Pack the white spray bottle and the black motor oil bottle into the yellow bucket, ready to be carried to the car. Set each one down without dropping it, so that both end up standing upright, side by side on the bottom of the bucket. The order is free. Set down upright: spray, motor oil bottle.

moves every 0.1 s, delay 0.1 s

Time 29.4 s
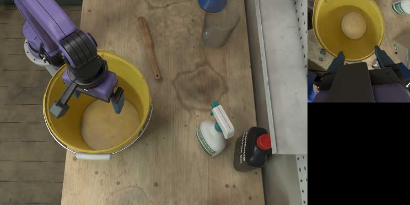C571 R470666308498600496593500464094e428623361

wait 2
R503501499499500500500
R506501497498499500500
R510502495497497500500e508500500
R515503493495496501500e512500501
R518504491494496501500e514500501
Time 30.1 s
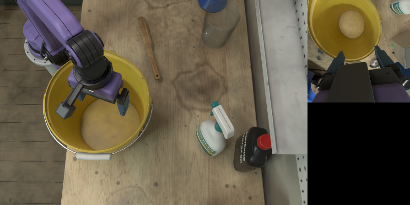C571 R474667306498600491594499467094e431623361

R522505490493496500500e515500501
R525505490492495500500e517500502
R528505491490493501500e519500504
R532505491489492501500e520501505
R534505492489491500500e521501506
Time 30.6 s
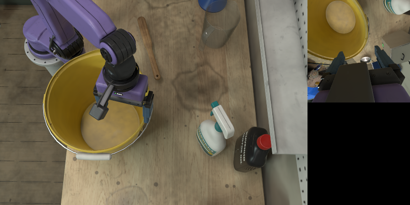C571 R489669301499597474598496479094e442623362

R536505493489490500500e522502508
R537505495488489500500e522502509
R538504498488489500500e520502510
R539504501488488500500e520503511
R539504503489487500500e519504512
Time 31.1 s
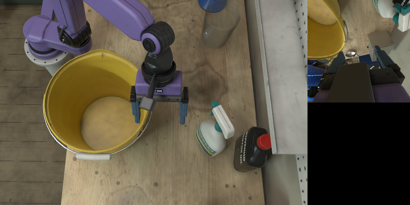C571 R510672299506588454600494501094e454624367

R538504505489487500500e518504512
R537504508489488500500e516504513
R535503510490488499500e514504513
R532503510491488499500e512504513
R529503511492488500500e510504512
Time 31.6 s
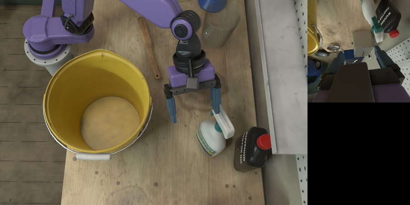C571 R530674303519578440596496526094e463626374

R526503512493489500500e508504511
R522503512494491499500e507504510
R518502510495493499500e505503508
R514502508496494500500e504502506
R510502506497495500500e503502504
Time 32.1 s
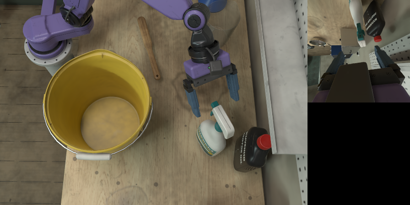C571 R541675309529571436591499541094e466628378

R506501504
hold
hold
hold
R503506495500500500492
R506513490500500500484
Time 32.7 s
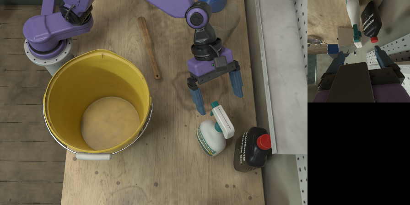C571 R543676310531570436590500544094e468629379

R508519484
R509522481500500500476
R509521481
R509518483500499500492
R507515486
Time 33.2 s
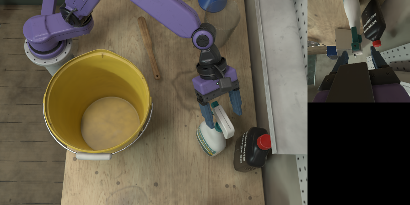C571 R548687301531570436590500544062e475634371

R505511490
R502506494
hold
hold
R500500501500500500460
R500500501500500500460
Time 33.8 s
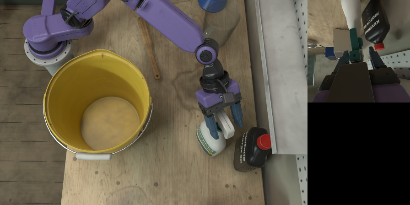C571 R550691297532570436589500545062e477635369

R500500500500500500460
hold
R500500500500500500467
hold
hold
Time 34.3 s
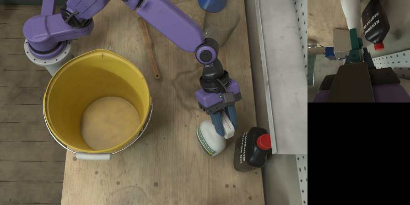C571 R550691297532570436589500545028e477635369

hold
hold
hold
R499491500
R498481501500501500500
R496468501
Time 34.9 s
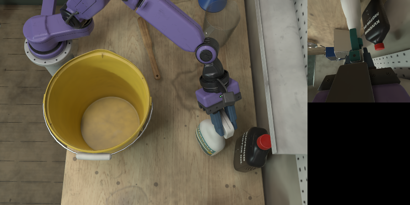C571 R549689297531571437590501544028e476635369

R493459503499501499500
R487452504499502499500
R484449505499503499500
R481449504499503499500
R479450506498503499500
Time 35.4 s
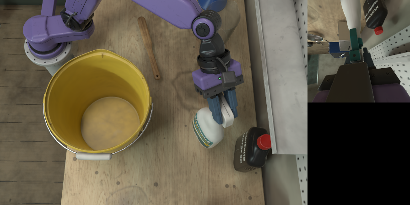C571 R542663300528572436591500540028e469629372

R477451506498504499500
R476451507499504499500e491496507
R475453507499504499500
R473454507499504499500
R470456507499505499500
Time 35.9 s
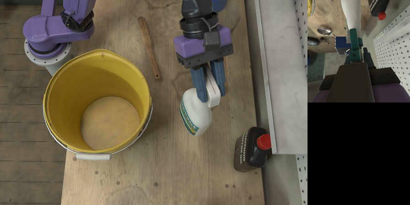C571 R528638304523571434594500534028e464627374

R467458507499505498500
R464461508498505499500
R460466509498505500500
R456474510499506500500
R452483509500506500500
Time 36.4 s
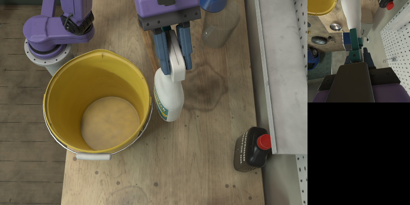C571 R506619309517571431597500524028e456624376

R455497509500506500500
R461508509499505500500
R471513507500504501500
R481513504501503501500
R491507502
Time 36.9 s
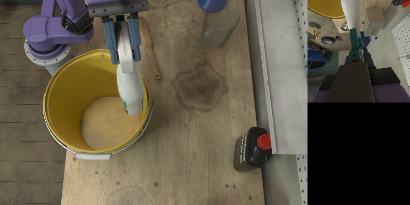C571 R488623312511570430599501516028e440623388

R497501502
hold
hold
R498506501500501500500
R494516501e492501514
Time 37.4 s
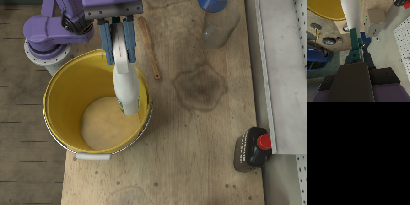C571 R487624312510570430599501515028e440623388

R491526503500502500500
R489534504501503500500
R488542504501503500500
R488547503501503500500
R491549504502503500500
